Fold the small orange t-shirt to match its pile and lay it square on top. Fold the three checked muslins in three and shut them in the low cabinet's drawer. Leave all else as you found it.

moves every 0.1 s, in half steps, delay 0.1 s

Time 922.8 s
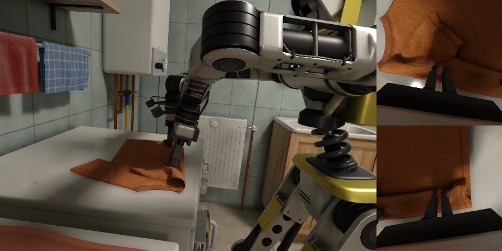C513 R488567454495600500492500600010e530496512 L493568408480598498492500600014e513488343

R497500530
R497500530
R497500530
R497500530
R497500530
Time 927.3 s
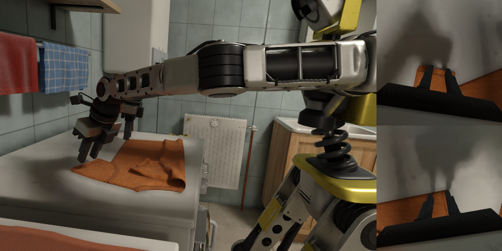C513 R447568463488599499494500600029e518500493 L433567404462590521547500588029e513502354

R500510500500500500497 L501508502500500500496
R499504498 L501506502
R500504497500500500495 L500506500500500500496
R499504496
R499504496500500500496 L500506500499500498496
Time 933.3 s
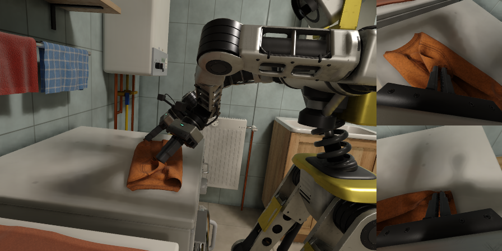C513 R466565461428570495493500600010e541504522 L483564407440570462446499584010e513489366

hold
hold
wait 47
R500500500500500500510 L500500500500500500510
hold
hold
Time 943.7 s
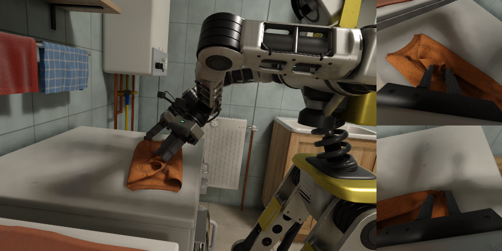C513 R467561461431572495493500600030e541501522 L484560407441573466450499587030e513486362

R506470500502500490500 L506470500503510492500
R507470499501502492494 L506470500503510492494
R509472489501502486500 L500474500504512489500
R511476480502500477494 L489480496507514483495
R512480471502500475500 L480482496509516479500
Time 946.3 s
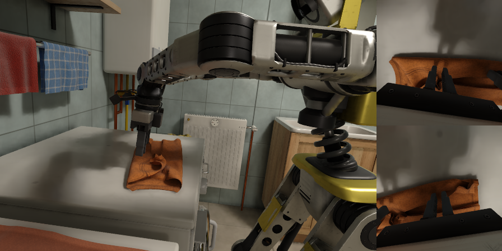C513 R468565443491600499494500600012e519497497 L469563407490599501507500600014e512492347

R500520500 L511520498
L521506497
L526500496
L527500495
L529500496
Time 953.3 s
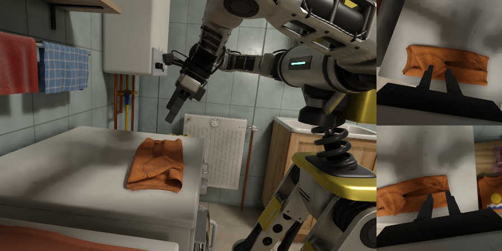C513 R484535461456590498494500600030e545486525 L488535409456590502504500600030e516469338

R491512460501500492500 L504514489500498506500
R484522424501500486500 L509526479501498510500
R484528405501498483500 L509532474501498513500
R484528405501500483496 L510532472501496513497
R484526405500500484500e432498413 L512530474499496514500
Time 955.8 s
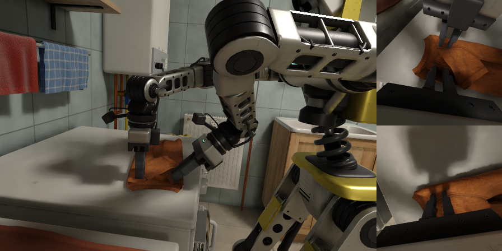C513 R472568388500600500494500600015e514502446 L495567389427568496494500600016e514490334

R489502499 L514502501
R489502499 L515502503
R489502499 L517502501
R490502501 L516502500
R489500499500500500506 L513500499499500498505
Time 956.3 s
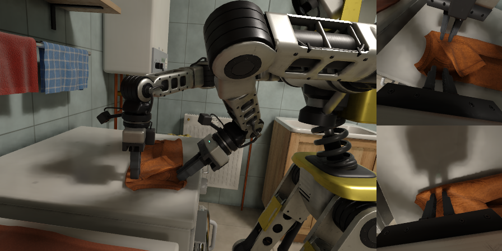C513 R470568388500600500494500600015e515502443 L499567389427568496494500600016e514491335

R492482494500500503500 L513488497
R494462487498500507505 L511474491500500500505
R498450483498500510500 L507464486
R498450483501500510506 L508464488500500500506e504468483
R498450483499500508500 L508464488e505470485
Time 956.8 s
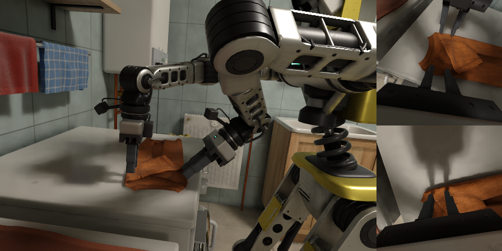C513 R468560385495600499493501600032e514497443 L501561387427568496494500600033e515487333

R498452483499500508500 L508466488e506470482
R499470490 L503478492
R499490496
L500500500
R500500500
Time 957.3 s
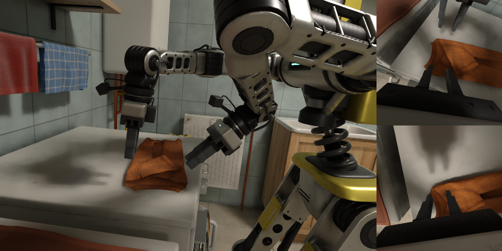C513 R468552383491600499494500600032e514493442 L502556385427568495494500600032e516483330

R502502499 L500502500502500499500
R502518499500500497500 L493510498501500492500
R503538497 L486520496501500483500
R505548496500500494500 L482526494503500479500
R505546496500500494500 L483526496503500479500
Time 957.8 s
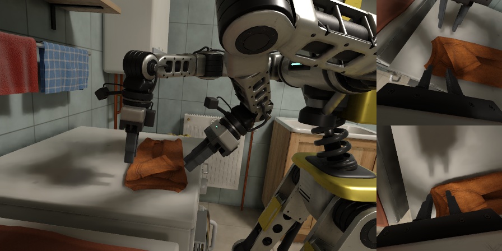C513 R468558382492600499493500600032e515497440 L501559384433574496494500600032e517483326

R502538496 L489526496501500486500
R502532499 L496528498
R500530500 L500530500
R498528501 L501528502e495516512
R500518500 L500518500
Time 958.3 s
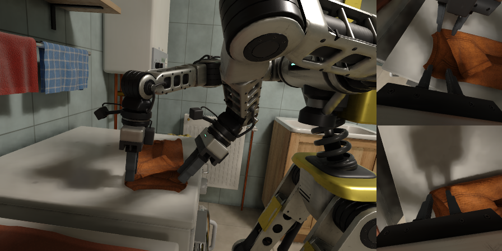C513 R469568382494600499493500600032e517502437 L499567384440580497494500600032e517486326

R500510500500500500496 L500510500500500500496
hold
R501504502500500497495 L500506503499500498496
R500504503
R500504503500500500497 L500504503499500498496
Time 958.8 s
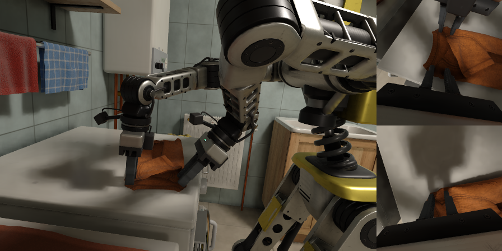C513 R469569382495600500494500600023e517502437 L499567384439579496494500600024e517486327

R500504503 L500504503
R498504504500500500495 L500506503500500497495
R500504506 L501506504
R500504506500500500496 L501504502500500500496
L500504503
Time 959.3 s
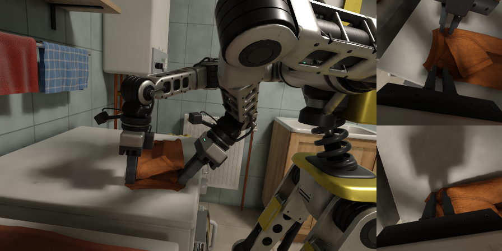C513 R469569383495600500493500600012e516502438 L499567385439580496494500600012e516487327

R498504504500500500497 L500506503499500498497
R500504506 L501506504
R500504506499500498497 L501504504500500497497
R498504507
L500506503
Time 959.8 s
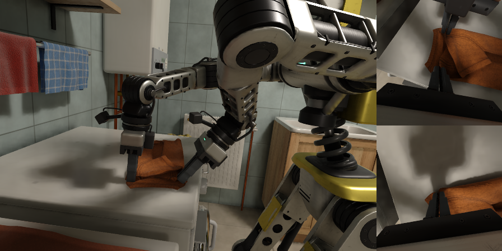C513 R469569384495600499493500600004e516502440 L499567386440580496494500600005e516487328

R500504506
L501504504
hold
R498506504
hold
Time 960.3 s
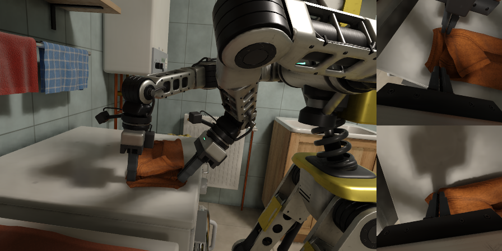C513 R469569384495600499493501600004e516502441 L499567387440580496494500600005e516487329

hold
R498484510503502500500 L500486506
R496464517 L499468511
R497454518 L497456515
R497452518500502500500 L499454517e501466510
R498448528 L500450527
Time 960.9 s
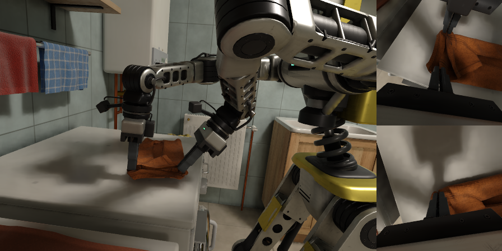C513 R468560388495600500494499600003e514497446 L498559390440580496494500600004e516482330

R499444541500500497500 L497444540
R498442547 L498442547500500497500
R498444547 L499446548
R499454554500500497500 L498454555500500497500e497470548
R497462564 L497462564500500497500e495478555
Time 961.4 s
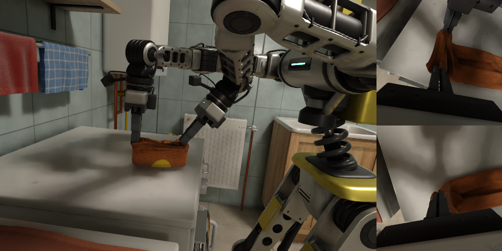C513 R468545400496600500494500600003e511489460 L498545402442581496494500600004e515473339

R497466569500500497500 L497464569500500497500e496486559
R497468569500500497500 L497470569500500494500
R498482568502500496500 L498482568
R498496568502500496500 L498496568502500496500
R498504568500500494500 L498502568500500494500
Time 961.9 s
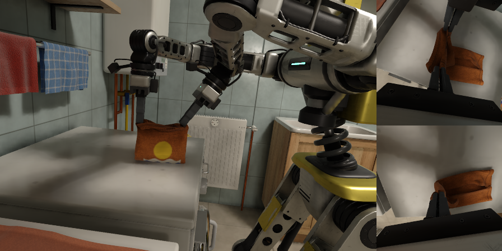C513 R467539419499600501494499600003e512486475 L497539421445583496493500600004e514472355

R498504565 L498502565
R499502541 L499502541500500497500
L501500513502500499500
hold
hold
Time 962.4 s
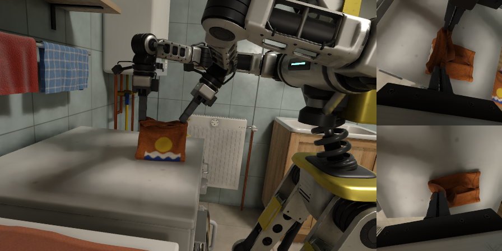C513 R467540428500600501494499600003e514487482 L497539430447585496493500600004e515474363

hold
hold
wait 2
R499516530499500498500 L498516528
R497532558500500497500 L497532558500502497500
R498540571500500497500 L498540574500502494500
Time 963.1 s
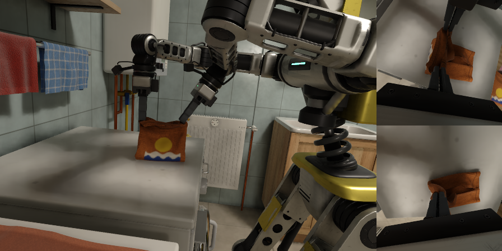C513 R467542432501600501494500600003e515488487 L496541433447585497493500600004e515477368

R498538565499500496500 L498538568
R499538554 L499538554500500497500
R500542545 L500542545502500496500
R499544538502500499500 L499544541
R499542535 L499542535500502497500
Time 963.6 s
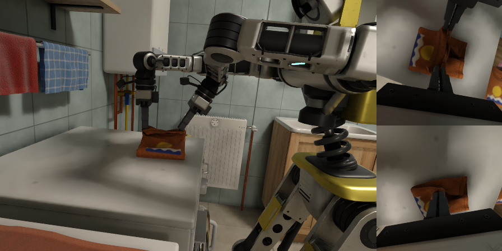C513 R466554448504600500494500600003e518494495 L496553450451587497494500600004e519486383

R500538527 L501538526
R499534514499500498500 L501534513502500499500
R498530507 L499530508e502556499
R500528506 L498528507e502564496
R501518504 L500518503e503542500
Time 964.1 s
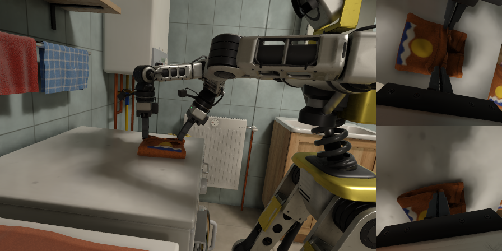C513 R466562452505600500494500600003e519498497 L496562454452588497494500600004e520498386

R500506503 L501506502500500500500e501512502
hold
hold
R500500500500500500507 L500500500500500500506
hold
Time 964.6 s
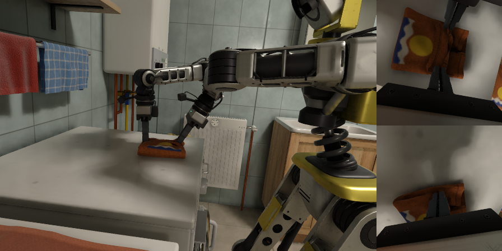C513 R466564453505600500494500600003e520498497 L496563455452588497494500600004e521499386

L500500500
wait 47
R500500500500500500510 L500500500500500500510
hold
hold
hold
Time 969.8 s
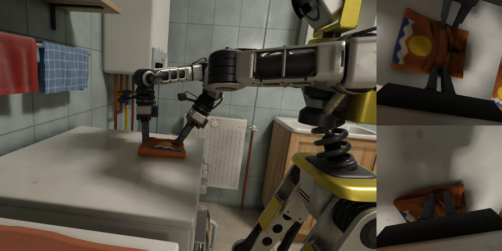C513 R466564453505600500494500600020e520498497 L496563455452588497494500600010e521499386

hold
hold
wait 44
R500500500500500500510 L500500500500500500510
hold
hold
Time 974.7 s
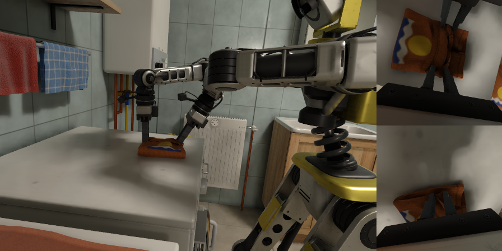C513 R466564453505600500494500600030e520498497 L496563455452588497494500600030e521499386

hold
R500498500 L500498500
R500488500501500502500 L501488502
R500476500500500503500 L503476500500500503500
R500470500501498504500 L503470500500500506500
R500468500501498504500 L504468502
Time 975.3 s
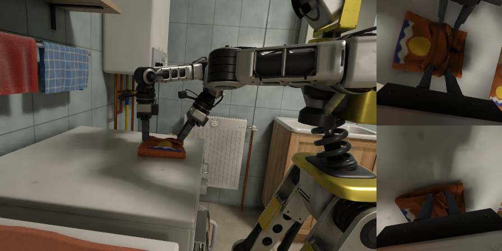C513 R466560453503600501494499600030e520496498 L496559455450587497494500600030e520497386

R500468500498500504500 L504470502498500504500
R502470499498500504496 L506470498498500504500
R508478493500500506500 L514472480500500506500
R514486485501500507495 L521474463501500507500
R515488481499500508500 L524476455499500508500
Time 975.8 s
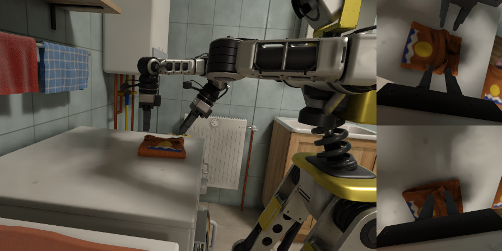C513 R467553452498600500494500600022e521493501 L499552452446584497494500600030e518492382

R517488483499500508496 L526476456498500507500
R517488483499500508500 L526476456498500507500
R518488481500500506496 L527476455499498508500
R518488481500500506500 L526476454499498508500
R517488483499500508496 L524476455498500507500
